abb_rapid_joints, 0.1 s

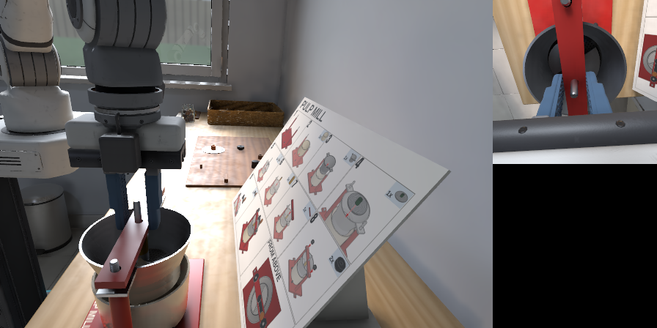R joints 50 38 93 0 49 -142, 436 -442 1013, 0 1 -100, 100 3 0, 26. Torso joints 591. Base. Camera 541 -743 1202, 7 93 -36, 100 -5 6
MoveAbsJ [49.7,38.4,92.7,0.2,49.2,-141.8], vmax, fine, tool0;
g_MoveTo 25.7;
Set_torso [590.6];
Set_base [0.0,0.0,0.0];

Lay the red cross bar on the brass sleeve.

MoveAbsJ [49.6,38.0,93.4,0.4,48.8,-141.8], vmax, fine, tool0;
g_MoveTo 0.0;
